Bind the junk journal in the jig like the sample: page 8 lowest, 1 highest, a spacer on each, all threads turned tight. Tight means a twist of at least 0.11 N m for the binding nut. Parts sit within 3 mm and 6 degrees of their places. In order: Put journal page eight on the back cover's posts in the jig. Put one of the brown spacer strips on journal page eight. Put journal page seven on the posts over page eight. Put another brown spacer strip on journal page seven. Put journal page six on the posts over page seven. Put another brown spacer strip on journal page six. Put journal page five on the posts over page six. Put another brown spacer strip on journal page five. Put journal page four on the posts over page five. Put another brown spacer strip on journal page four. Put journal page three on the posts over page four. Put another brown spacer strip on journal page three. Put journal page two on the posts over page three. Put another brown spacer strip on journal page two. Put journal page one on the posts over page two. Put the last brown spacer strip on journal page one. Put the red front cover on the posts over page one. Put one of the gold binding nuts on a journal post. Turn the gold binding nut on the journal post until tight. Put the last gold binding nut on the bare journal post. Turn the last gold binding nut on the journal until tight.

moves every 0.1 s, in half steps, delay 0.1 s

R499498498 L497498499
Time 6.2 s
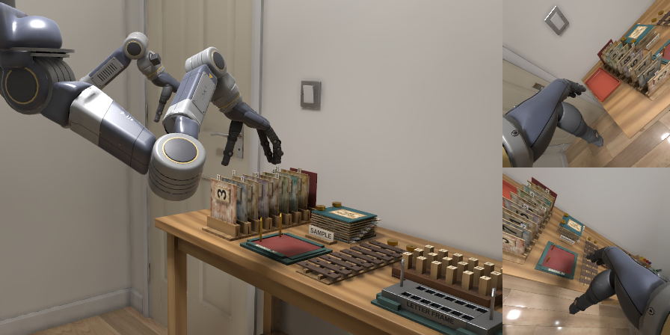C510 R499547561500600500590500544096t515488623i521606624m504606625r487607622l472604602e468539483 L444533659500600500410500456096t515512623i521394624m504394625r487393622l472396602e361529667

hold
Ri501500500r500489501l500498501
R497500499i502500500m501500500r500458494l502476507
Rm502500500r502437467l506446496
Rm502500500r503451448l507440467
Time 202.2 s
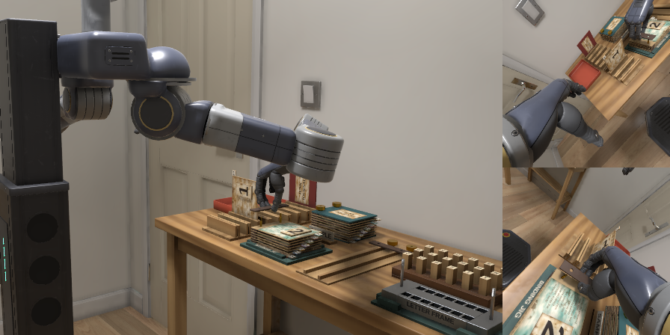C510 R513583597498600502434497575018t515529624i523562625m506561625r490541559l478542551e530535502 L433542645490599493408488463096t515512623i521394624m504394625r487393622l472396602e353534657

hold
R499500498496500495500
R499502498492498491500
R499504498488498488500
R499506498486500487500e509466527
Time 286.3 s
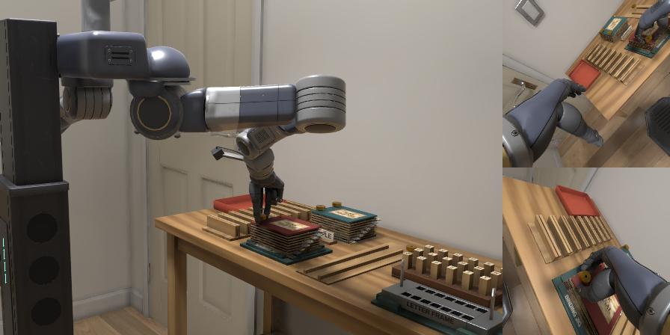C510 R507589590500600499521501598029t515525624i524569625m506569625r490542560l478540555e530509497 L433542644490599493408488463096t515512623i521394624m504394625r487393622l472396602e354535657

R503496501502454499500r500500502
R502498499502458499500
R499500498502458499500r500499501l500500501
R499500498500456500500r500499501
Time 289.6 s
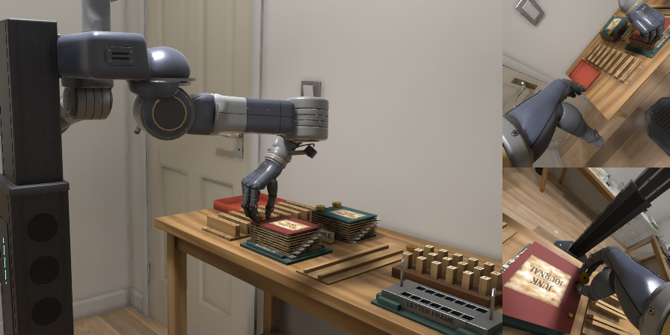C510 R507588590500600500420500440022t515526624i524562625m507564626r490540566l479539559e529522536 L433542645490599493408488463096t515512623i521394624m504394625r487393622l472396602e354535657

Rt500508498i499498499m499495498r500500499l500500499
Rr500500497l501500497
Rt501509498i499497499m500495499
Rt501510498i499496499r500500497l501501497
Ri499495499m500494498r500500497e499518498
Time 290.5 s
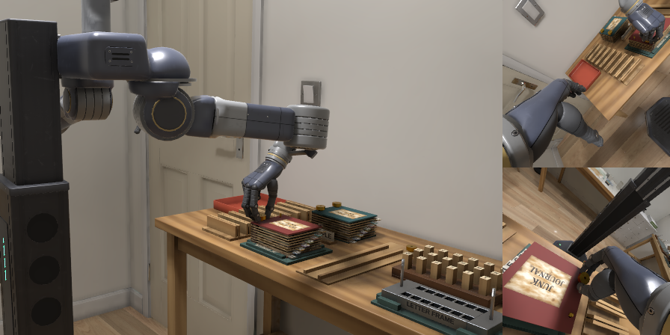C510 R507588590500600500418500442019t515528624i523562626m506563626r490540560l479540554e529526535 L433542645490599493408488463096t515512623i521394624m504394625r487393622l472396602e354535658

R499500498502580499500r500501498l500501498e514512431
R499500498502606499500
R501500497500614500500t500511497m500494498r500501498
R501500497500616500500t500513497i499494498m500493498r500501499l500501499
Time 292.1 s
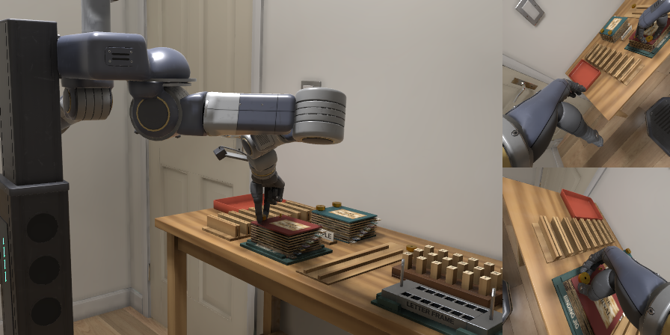C510 R507588590499600500529500596019t514529624i523562625m506563626r490543556l478542551e530517493 L433542645490599493408488463096t515512623i521394624m504394625r487393622l472396602e354535658

R500498500500596500500e505566585
R500498500500608500500
R499500498499596498500e498548607
R497500497497572499500
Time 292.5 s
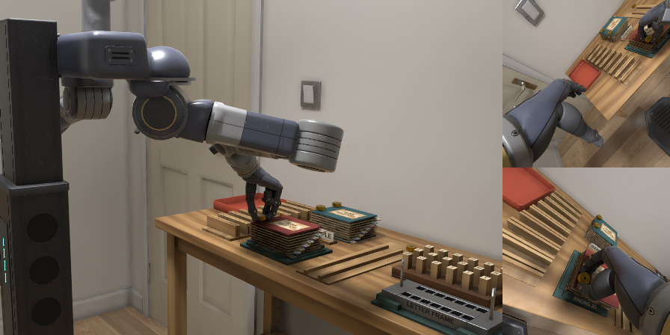C510 R508588591500600501589500545018t515529624i523562625m506563625r490543556l478542551e531534514 L433542645490599493408488463096t515512623i521394624m504394625r487393622l472396602e354535657

R497498497497540499500
R498498494498514501500
Rt500511497m500493497
R498498496t500509498i500496499m501494498
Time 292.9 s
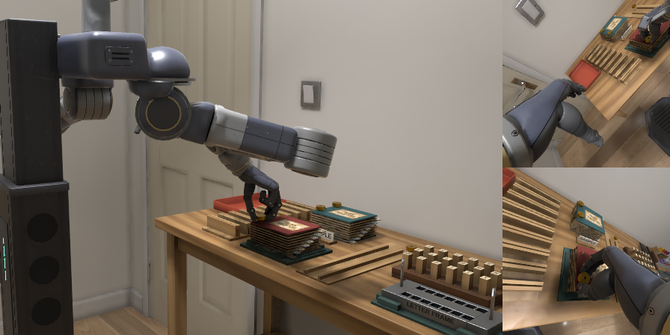C510 R507588590500600501596500529019t515529624i523562625m506563625r490543556l478542551e530537520 L433542645490599493408488463096t515512623i521394624m504394625r487393622l472396602e354535658

Rt500507498i500497499m500495498
R499498498500498500500t500503499i500499499m500498499
R499498498500496500500t500499500i499501500m499500500
R498498496500488500500t500499500i499502500m500502500
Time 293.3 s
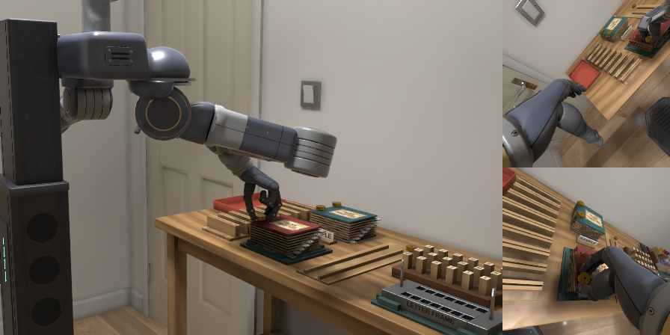C510 R507588590500600500595500530020t515528624i524562625m506563626r490543556l478542551e530537520 L433542645490599493408488463096t515512623i521394624m504394625r487393622l472396602e354535657

R498500496500476500500t500497500i500503500m500503500
R499500498500454500500t500497500i500503500m500503500e509474449
R501500497500432500500i500503500m500503500
R500500496500412500500t501500500i500503500r500500503l500500503e503448403
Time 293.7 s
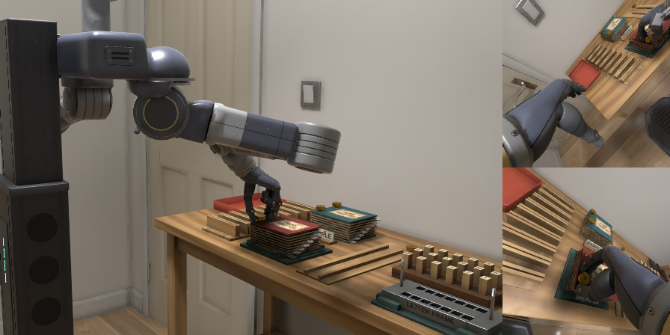C510 R507588591500600500580500560028t515524624i523566625m506567626r490543556l478542551e531532509 L433542645490599493408488463096t515512623i521394624m504394625r487393622l472396602e354535657

R498500496500402500500t500501500r500498506l500499504
R498498496500408500500r500499503l500499503
R499498498501422502500r500500502l501497504e493428457 Le501502502
R497500499501430502500r500500502l501498503e495406489 Le497494499
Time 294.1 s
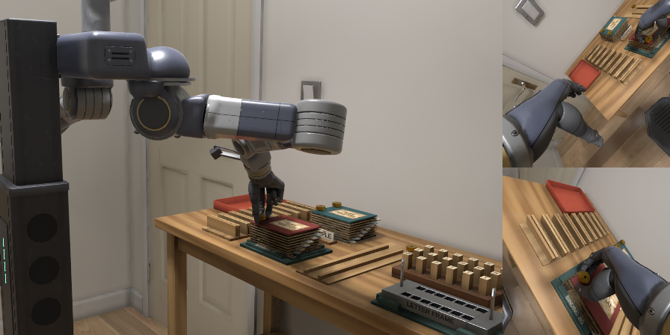C510 R507588590500600499530501595028t515525624i523568625m506568626r490542561l478541555e530522496 L433542644490599493408488463096t515512623i521394624m504394625r487393622l472396602e354535657

R500498500503438501500l501499503
R502498499503446501500m501501500r500500502
R502498499503450501500r500500502e499492503
R502498499500452500500l500500501
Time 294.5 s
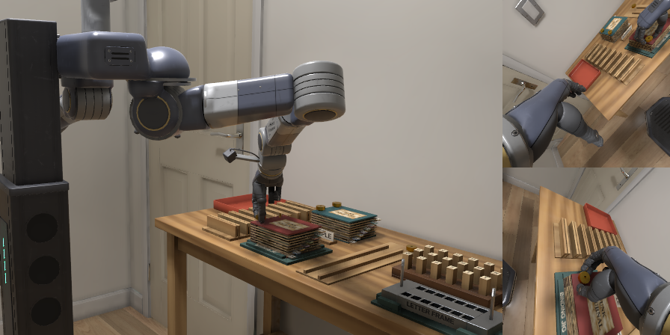C510 R507588590500600500486500599028t515525624i523568625m506568625r490542563l479539558e530506495 L433542645490599493408488463096t515512623i521394624m504394625r487393622l472396602e353534657

R499500498500444500500
R497500497500430500500r500499501e506578508
R497498499500422500500
R497498499500410500500r500499501e509548557
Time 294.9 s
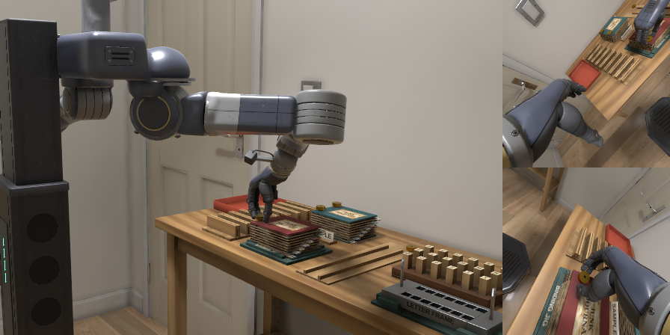C510 R508588590500600500437500577028t515525624i523568625m507569625r490541565l478539559e531520497 L433542645490599493408488463096t515512623i521394624m504394625r487393622l472396602e353534657

R497500499500400500500r500499501e509532579
R497500499500394500500e507512599
R499500498500392500500
R499498498502392499500e494496609
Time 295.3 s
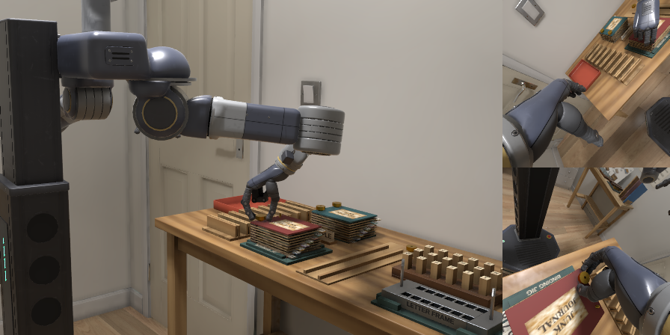C510 R507588590499600500400499510028t515525624i523568625m507569625r490540566l478539559e532525517 L433542645490599493408488463096t515512623i521394624m504394625r487393622l472396602e353534657

R499500498501394497500
R499498498499410498500e484486585
R501498497499430498500
R500500496499458498500
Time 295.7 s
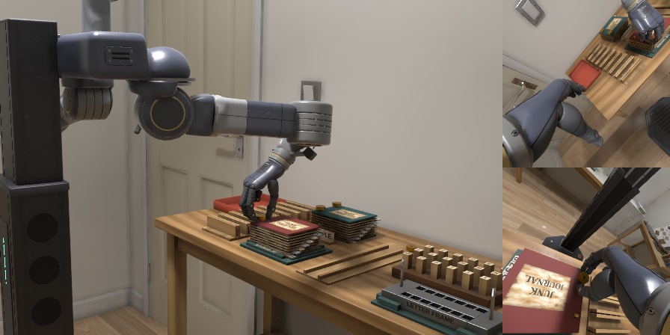C510 R507588591499600501417500445028t515525624i523568625m507569625r490540566l478539559e529523534 L433542645490599493408488463096t515512623i521394624m504394625r487393622l472396602e353534657

R500500496
hold
hold
Rt500503500i500498500m500497500
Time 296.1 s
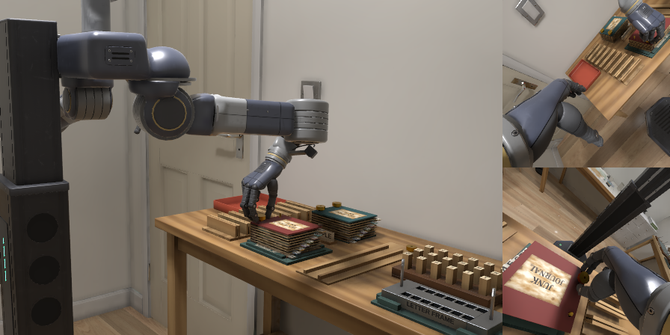C510 R507588590499600500420500439028t515525624i523568625m507569625r490540566l478539559e529523536 L433542645490599493408488463096t515512623i521394624m504394625r487393622l472396602e353534657

Rt500505500i500496500m500495500
Rt500505500i500496500m500495500
Rt499500500i500495500m500495500
Rt500502500i500499500m500499500
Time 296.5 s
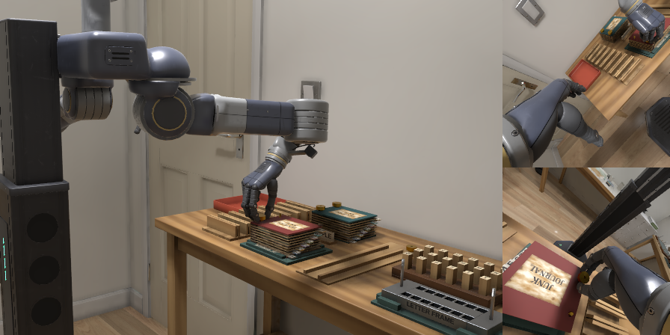C510 R507588590500600500420500440022t515527625i524564626m507564626r490540566l478539559e529523536 L433542645490599493408488463096t515512623i521394624m504394625r487393622l472396602e353534657

Rt500508498i500498499m499497498r500500499
Rt501514496i499496498m499495497r500500497l501501498
Rt501516495i499494498m500493497
Rt502514496r500500497l501501497
R498498496500514500500i499493498r500500497
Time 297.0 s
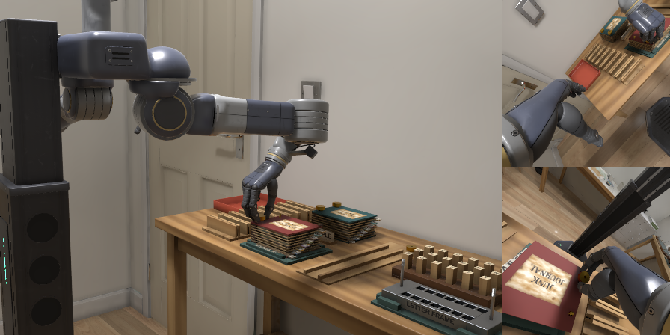C510 R507588591500600500420500440019t515530624i523565625m506564625r490540563l479540557e529523536 L433542645490599493408488463096t515512623i521394624m504394625r487393622l472396602e353534657

R498498496500536500500r500500497l500500498e508500473
R498500496502568499500r500500497l500500498
R498500496502598499500e517510412
R498500496500612500500r500501497l500501498
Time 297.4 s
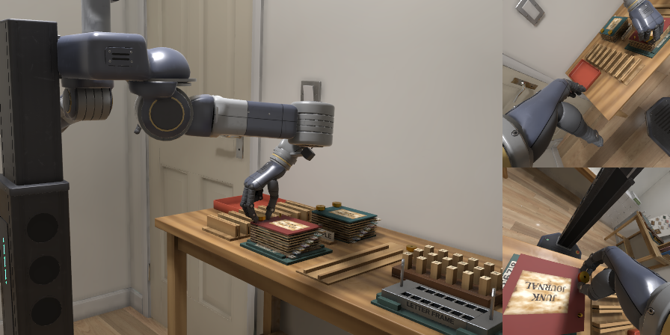C510 R507588590501600500403501474019t515530624i523564625m507563625r490540560l479540554e531524529 L433542645490599493408488463096t515512623i521394624m504394625r487393622l472396602e353534657

R498500496501616502500e504508387
R499500498503616501500t502514496l500501498e497494390
R499500498500614500500
R499500498500600500500r500501499e490464426
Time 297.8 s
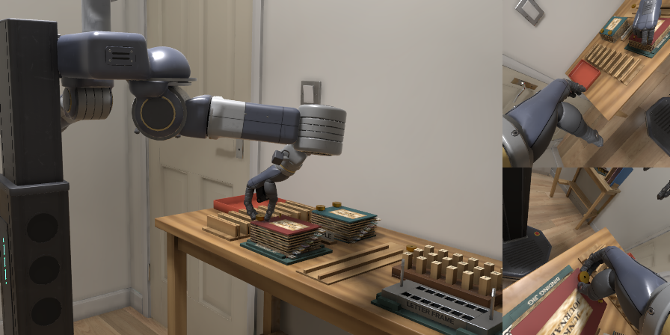C510 R508588590500600500419500558019t515530624i523564625m507563625r490541557l478541552e532524505 L433542645490599493408488463096t515512623i521394624m504394625r487393622l472396602e353534657

R499498498503580501500e492444460
R499500498502570499500e495414487
R500500500500564500500r499501499l500501499
R500500500500552500500e493420525
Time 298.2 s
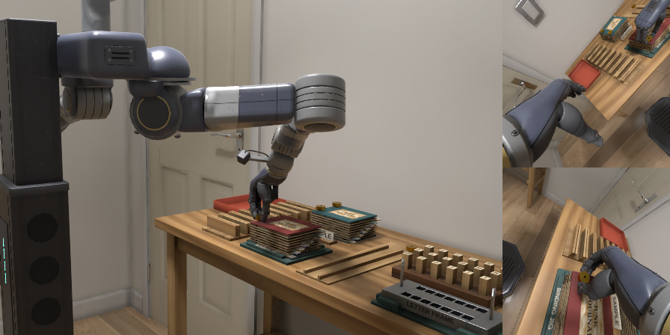C510 R508588590500600500467500594019t515530624i523564625m507563625r490542557l478541552e530511495 L433542645490599493408488463096t515512623i521394624m504394625r487393622l472396602e353534657

R497500499500544500500e494448522
R497500499501542502500
R497500499501542502500
R497500499500544500500
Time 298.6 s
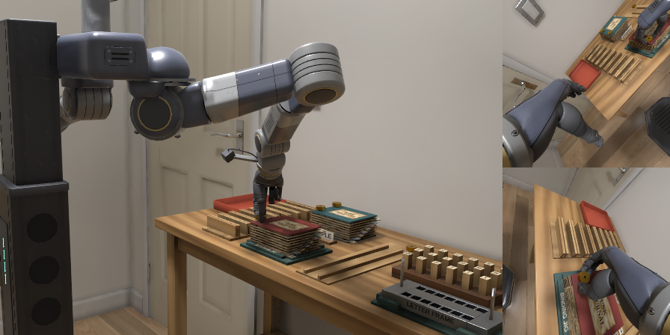C510 R507588590500600500500500600019t515530624i523564625m507563625r490542556l478542551e529498499 L433542645490599493408488463096t515512623i521394624m504394625r487393622l472396602e353534657

R497500499500558500500
R500500500500578500500
R500500500500592500500e514586548
R500500500500606500500
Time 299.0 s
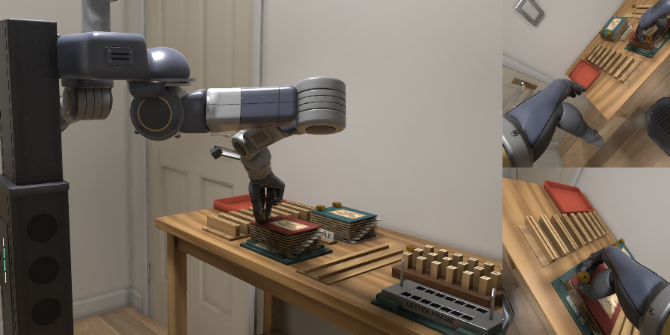C510 R507588590499600500555500584019t515530624i523564625m507563625r490542556l478542551e532516502 L433542644490599493408488463096t515512623i521394624m504394625r487393622l472396602e353534657

R501500502499608498500e504562613
R500500500499588498500
R499500498499562498500t504515496m499494498r500501500
R499500498499532498500
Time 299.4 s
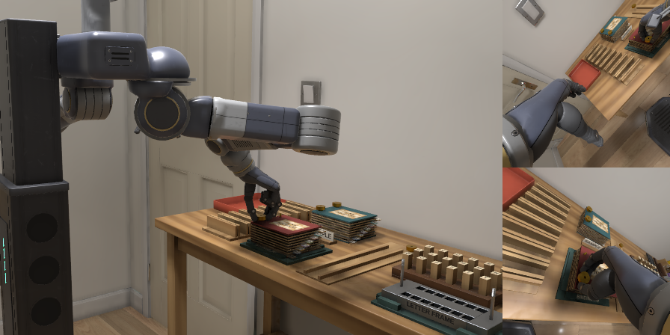C510 R507588590500600501593500538019t514530624i523564625m507563625r490542556l478542551e532525518 L433542645490599493408488463096t515512623i521394624m504394625r487393622l472396602e353534657

R499500498498510501500
R501500497498502501500
hold
R499500498t502510498i500496499m500496499
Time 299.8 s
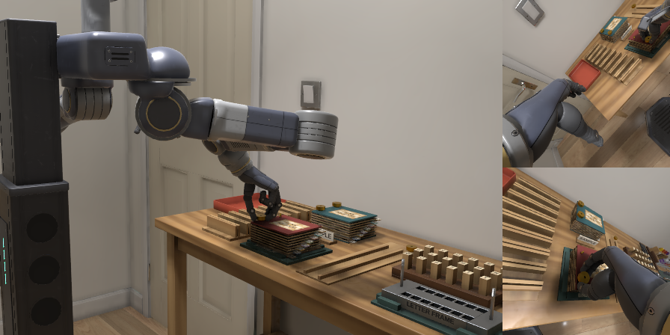C510 R507588590500600501596500529019t515530624i523564625m506563625r490543556l478542551e531528522 L433542645490599493408488463096t515512623i521394624m504394625r487393622l472396602e353534657

Rt500502500i500499500m500499500
R499500498498494501500t500499500i500501500m500501500
R499500498498484501500t500498500i500502500m500503500
R499500498500470500500t500498500i500503500m500504500e508478466
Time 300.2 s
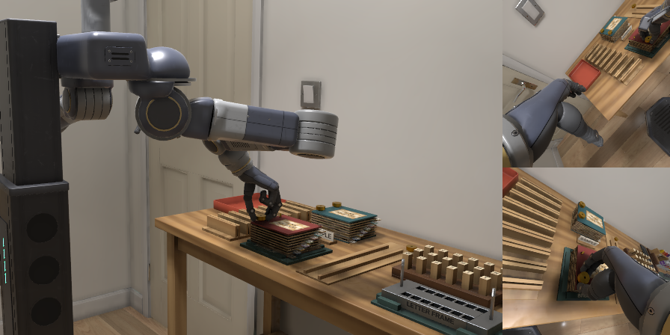C510 R507588591500600500594500535023t515527625i523565625m506564625r490543556l478542551e531528521 L433542645490599493408488463096t515512623i521394624m504394625r487393622l472396602e353534657

R498500496500448500500
R500498496500426500500t500498500i500501500e505458415
R500500496500408500500m500501500r500499502l500499501
R498500496500402500500r500500504l501497503e491436413
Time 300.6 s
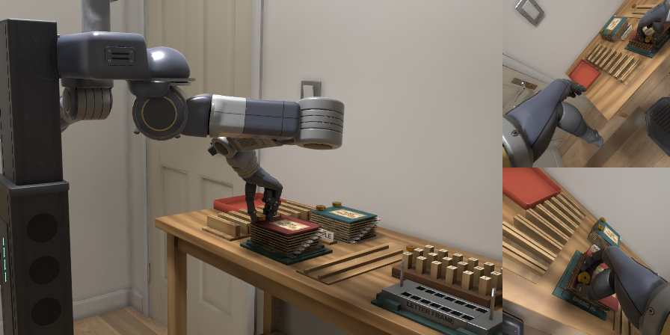C510 R507589590500600499563500578027t515525625i523567625m506567625r490543556l478542551e532519505 L433542645490599493408488463096t515512623i521394624m504394625r487393622l472396602e353534657

R498498496501412502500r500499504l500499503
R501500497501426502500r500500503l500499502
R501500497501434502500l500500502
R502500499501444502500r500500502e490436513
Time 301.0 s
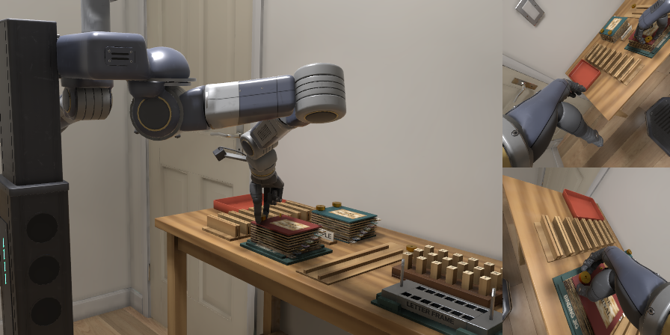C510 R507589590500600499508501600027t516526625i523567625m506568625r490542561l478540554e530502498 L433542645490599493408488463096t515512623i521394624m504394625r487393622l472396602e353534657

R503500501502456499500l501500502
R502500499502460499500r500499501
R502500499500458500500t498500499e507548482
R501500497500456500500r500499501l500500501
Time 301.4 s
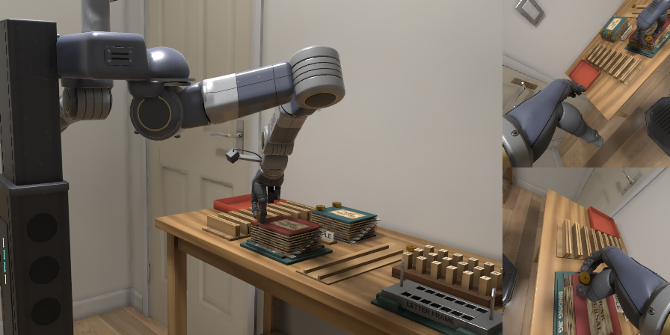C510 R507588590500600499480501598027t516525625i523567625m506568625r490542562l478540556e529500499 L433542645490599493408488463096t515512623i521394624m504394625r487393622l472396602e353534657

R499500498502442499500
R497498499502426499500t500500501i500501500r500500502l500500501e508584508
R497498499500414500500r500500502l500500501
R497500499500404500500t501500500l501500501e510544570
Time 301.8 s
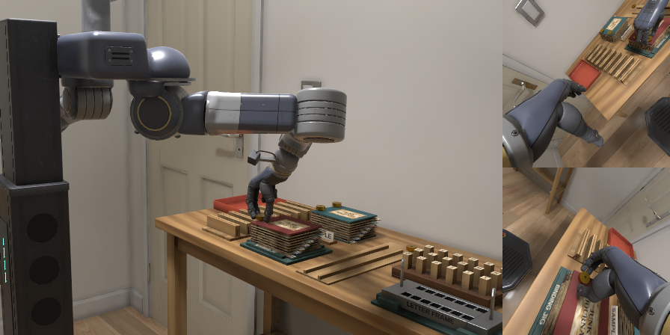C510 R508588590500600500430500571028t514525625i524568625m506568625r490541564l478540557e531520499 L433542644490599493408488463096t515512623i521394624m504394625r487393622l472396602e353534657

R499500498500396500500r500499501l501500501
R499500498499392498500r500499501e503514601
R499500498499392498500l500499501e497498612
R499500498499392498500
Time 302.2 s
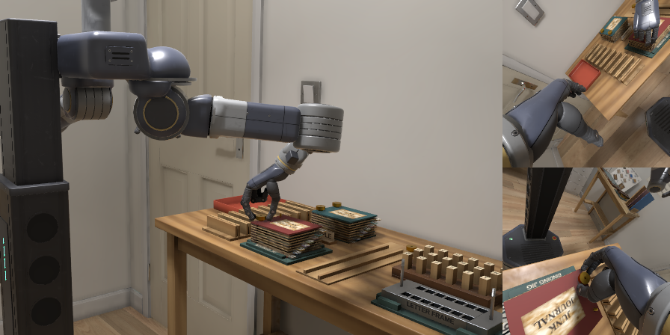C510 R507589590500600500400500499028t515525624i524568625m506568625r490540566l479539559e532523520 L433542645490599493408488463096t515512623i521394624m504394625r487393622l472396602e353534657

R499498498499400498500e484486596
R499498498499420498500
R501498497499444498500
R500500496499472498500
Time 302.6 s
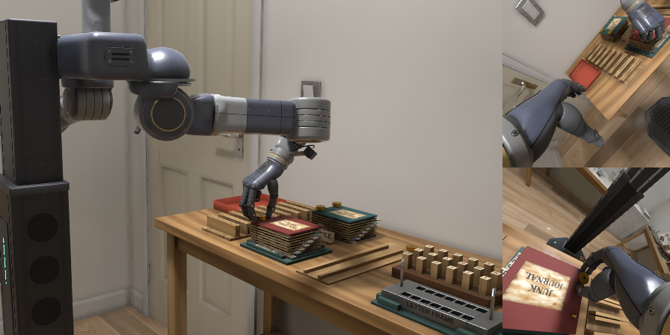C510 R507588591500600500419500442028t515525624i524568625m506568625r490540566l478539559e529522536 L433542645490599493408488463096t515512623i521394624m504394625r487393622l472396602e353534657

hold
hold
hold
Rt500504500i500496500m500495500
hold
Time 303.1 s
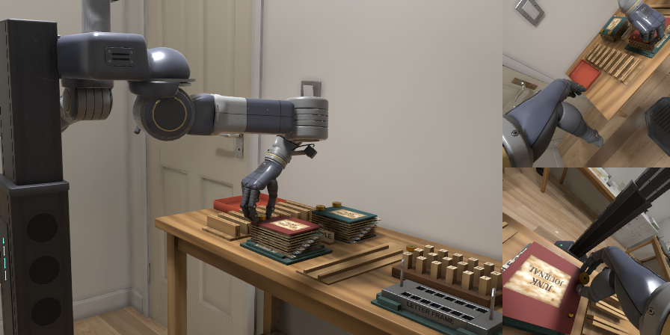C510 R507588590500600500421500439028t515525624i524568625m506568625r490540566l478539559e529522536 L433542645490599493408488463096t515512623i521394624m504394625r487393622l472396602e353534657

Rt500504500i500496500m500495500
Rt500499500i500496500m500495500
Ri500496500m501500500
Ri500495500
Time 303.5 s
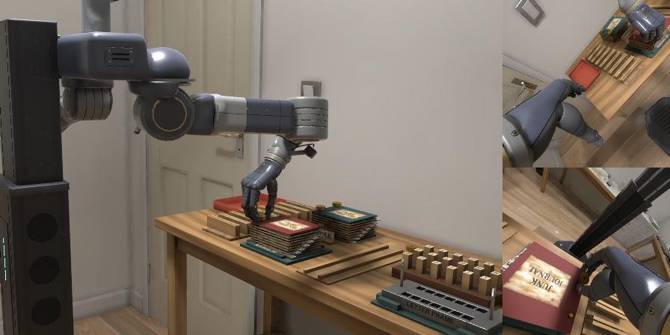C510 R507588590500600500421500439022t515526624i524562626m506563626r490540566l478539559e529522536 L433542645490599493408488463096t515512623i521394624m504394625r487393622l472396602e353534657

Rt500507498i500499499m500496498
Rt501513497i499496498m499492497r500500497l501501498
hold
Rt501512497i499494498r500500497l501501497e499514498
Rr500500497e498528496
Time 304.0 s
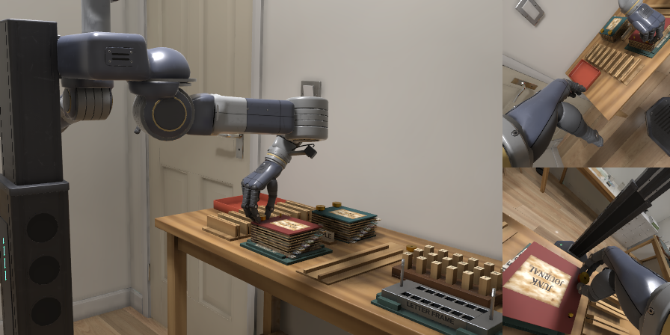C510 R507588590500600500421500439019t516528624i524562625m506562625r490540563l479540557e529523536 L433542645490599493408488463096t515512623i521394624m504394625r487393622l472396602e353534657

R499500498500504500500t500512497m500493497l500500498
R499500498500522500500r500500497l500500498
R499498498502544499500
R499500498502576499500r500501497l500501498e513516434
